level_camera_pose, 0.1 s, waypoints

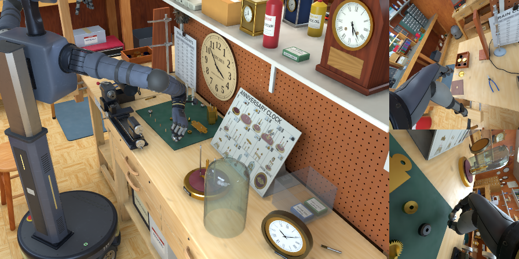R -86 1072 1600, -41 88 -22, 48 0 -88, 8, tips 15 31 124, 15 64 125, 6 44 67, -10 40 60, -21 40 54. L -581 654 2196, 0 100 0, -48 0 -88, 96, tips 15 12 123, 21 -106 124, 4 -106 125, -13 -107 122, -28 -104 102. Base. Camera 1111, 0 54 84, 100 0 0
R478768650459588478548500412008t500500500i500500500m500500500r500500500l500500500 L355664799500600500452500412096t500500500i500500500m500500500r500500500l500500500 B500500500

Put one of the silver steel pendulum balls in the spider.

R478765650459588478548500412000t501514495i502488496m500500499r500501498l500500499
